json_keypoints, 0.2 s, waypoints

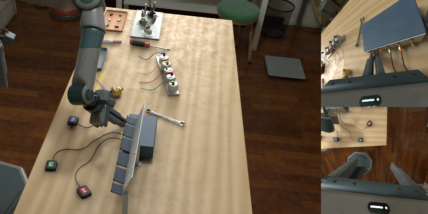R 446 -275 389, 0 0 -100, 0 -100 0, 128. L 681 143 34, 41 50 -76, 17 -86 -47, 7. Camera 1086 -1056 1136, -17 76 -63, 96 27 8
{"right": {"points": [446.0, -275.2, 509.3, 445.7, -201.1, 389.4, 445.6, -349.1, 389.2]}, "left": {"points": [632.3, 82.9, 125.2, 683.5, 131.3, 27.2, 678.8, 154.9, 40.2]}}

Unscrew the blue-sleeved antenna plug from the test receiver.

{"right": {"points": [446.0, -274.4, 509.5, 445.9, -200.2, 389.6, 445.7, -348.2, 389.4]}, "left": {"points": [629.2, 96.1, 130.9, 682.4, 134.1, 29.8, 678.7, 152.7, 36.8]}}
